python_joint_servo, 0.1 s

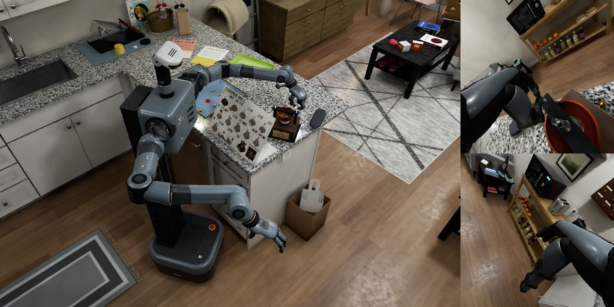R joints 51 93 -51 98 86 -51 20, 628 -446 314, 0 0 -100, 100 7 0, 96, tips 16 -13 122, 29 106 123, 6 107 124, -18 107 121. L joints 12 72 -8 87 83 -57 -17, 580 519 189, 0 0 -100, -96 29 0, 6, tips 17 -29 108, 25 -59 109, 6 -44 65, -13 -41 59. Torso joints 841. Base. Camera 739 -1152 1494, -23 66 -71, 95 30 -2
right.servo_j([0.897, 1.614, -0.897, 1.708, 1.496, -0.892, 0.342])
right.gripper.move(0.096)
right.move_thumb(0.016, -0.013, 0.122)
right.move_index(0.029, 0.106, 0.123)
right.move_middle(0.006, 0.107, 0.124)
right.move_ring(-0.018, 0.107, 0.121)
left.servo_j([0.213, 1.258, -0.141, 1.511, 1.442, -0.995, -0.296])
left.gripper.move(0.006)
left.move_thumb(0.017, -0.029, 0.108)
left.move_index(0.025, -0.059, 0.109)
left.move_middle(0.006, -0.044, 0.065)
left.move_ring(-0.013, -0.041, 0.059)
torso.move(0.841)
base.move(0.000, 0.000, 0.000)

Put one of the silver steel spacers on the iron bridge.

right.servo_j([0.897, 1.615, -0.897, 1.708, 1.497, -0.892, 0.342])
right.move_thumb(0.017, -0.012, 0.122)
right.move_index(0.029, 0.107, 0.123)
left.servo_j([0.233, 1.238, -0.154, 1.497, 1.443, -0.993, -0.324])
left.gripper.move(0.000)
left.move_thumb(0.018, -0.032, 0.106)
left.move_index(0.025, -0.055, 0.108)
